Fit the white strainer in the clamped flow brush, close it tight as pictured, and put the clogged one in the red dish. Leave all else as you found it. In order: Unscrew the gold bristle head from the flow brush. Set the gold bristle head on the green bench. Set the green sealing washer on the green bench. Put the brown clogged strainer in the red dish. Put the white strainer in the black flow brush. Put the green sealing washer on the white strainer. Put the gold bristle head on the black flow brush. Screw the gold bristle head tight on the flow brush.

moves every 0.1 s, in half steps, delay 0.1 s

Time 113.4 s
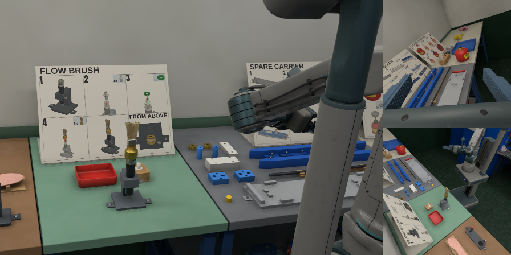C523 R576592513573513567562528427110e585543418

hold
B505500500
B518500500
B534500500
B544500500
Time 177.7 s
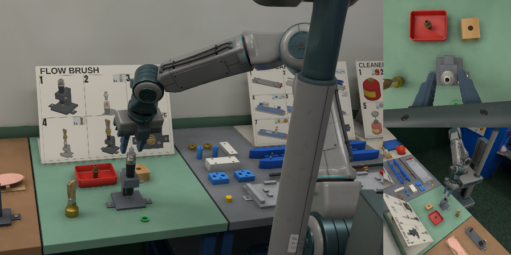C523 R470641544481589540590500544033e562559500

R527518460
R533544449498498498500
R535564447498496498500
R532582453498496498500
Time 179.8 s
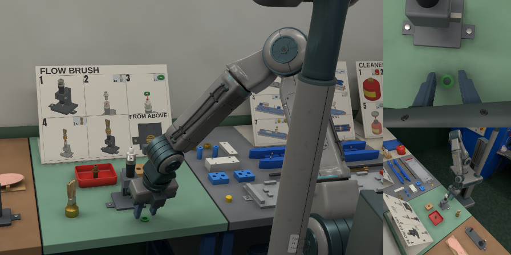C523 R482679528480591537587499548033e554563503

hold
hold
R500500500500500500482
hold
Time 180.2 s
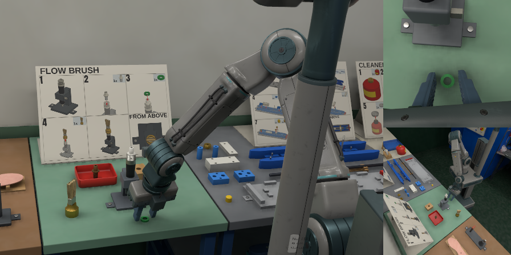C523 R482680527480591537587499548033e553564504

hold
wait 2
R500500502500500500495
hold
hold
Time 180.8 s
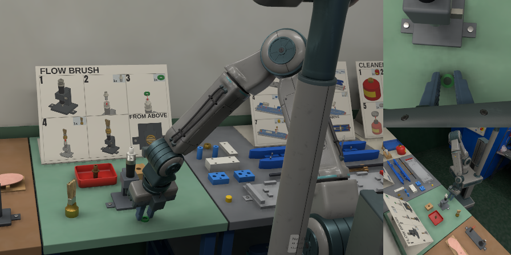C523 R482680528480591537587499548020e553564504

hold
R500476500
R500450500
R499424504
R494406511498500500500
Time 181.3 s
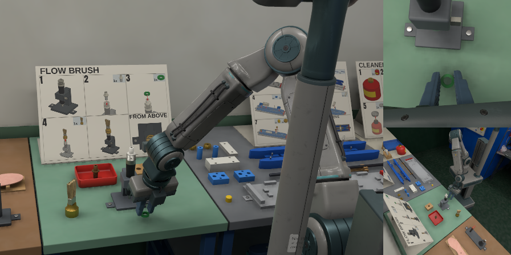C523 R482675528480591537587499548020e556561501

R489396518
R484394523
R475398533
R471406544
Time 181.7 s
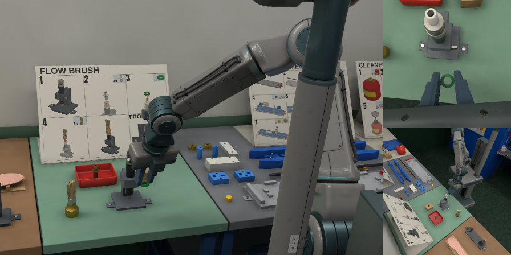C523 R480654531480591536588500548020e564555494

R465422553
R463442555
R470478546
R479506532
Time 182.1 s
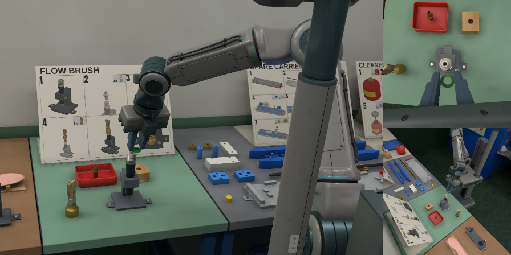C523 R473636541480591536588500548020e564557498

R489510516
hold
hold
hold
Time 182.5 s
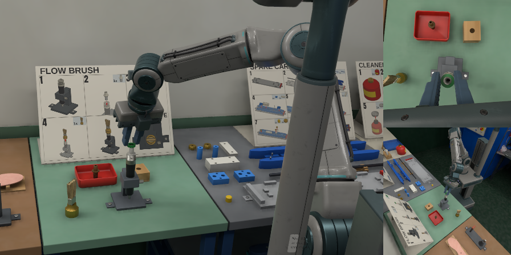C523 R470637545480591536588500548020e562560501

hold
R502502500
R502504500e503504508
R502506502
R502506502
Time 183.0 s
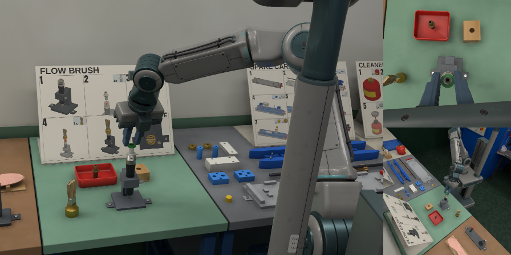C523 R470638545480591537588500548020e562560502

R500506498
R500506498
R500500500
hold
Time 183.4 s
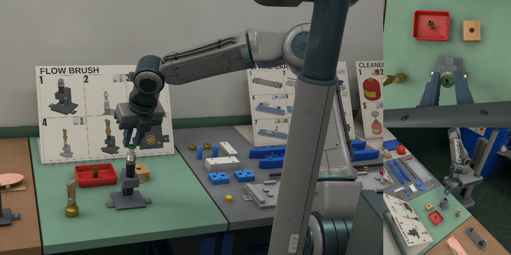C523 R470638546480591537588500548020e562560502

hold
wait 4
R500500498
R500502498
hold
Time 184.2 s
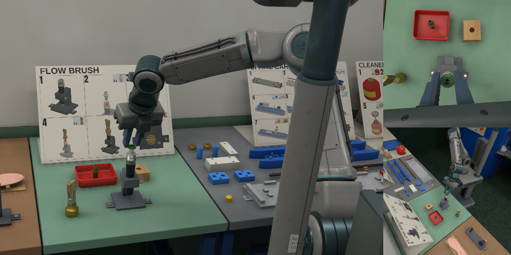C523 R470638545480591537588500548020e562560502

R502500500
hold
R502500502
hold
